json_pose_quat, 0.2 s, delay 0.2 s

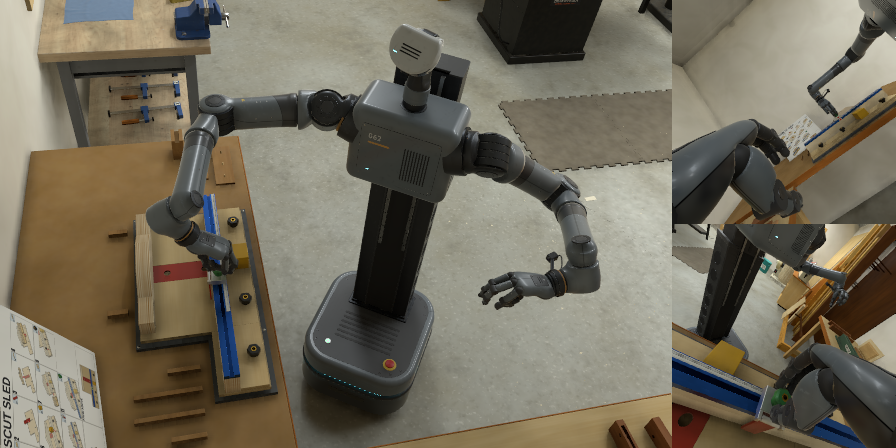R 516 -325 143, 0 1 -100, -38 93 1, 22, tips 16 27 124, 25 65 125, 6 67 125, -13 40 66. L 368 343 206, 38 -55 -74, -43 61 -67, 49, tips 17 -14 123, 27 -79 124, 6 -79 124, -13 -40 67. Base. Camera 1444 259 1454, -66 -20 -72, -37 92 8
{"right": {"position": [0.516, -0.325, 0.143], "rotation": [0.001, -0.191, 0.982, 0.007], "gripper": 0.022, "thumb": [0.016, 0.027, 0.124], "index": [0.025, 0.065, 0.125], "middle": [0.006, 0.067, 0.125], "ring": [-0.013, 0.040, 0.066]}, "left": {"position": [0.368, 0.343, 0.206], "rotation": [0.104, -0.283, 0.890, -0.343], "gripper": 0.049, "thumb": [0.017, -0.014, 0.123], "index": [0.027, -0.079, 0.124], "middle": [0.006, -0.079, 0.124], "ring": [-0.013, -0.040, 0.067]}, "base": [0.000, 0.000, 0.000]}

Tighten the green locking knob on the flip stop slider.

{"right": {"position": [0.516, -0.324, 0.143], "rotation": [0.008, 0.190, 0.982, 0.008], "gripper": 0.003, "thumb": [0.020, 0.059, 0.111], "index": [0.024, 0.047, 0.119], "middle": [0.006, 0.049, 0.118], "ring": [-0.013, 0.040, 0.062]}, "left": {"rotation": [0.104, -0.283, 0.890, -0.342], "index": [0.026, -0.079, 0.125]}}
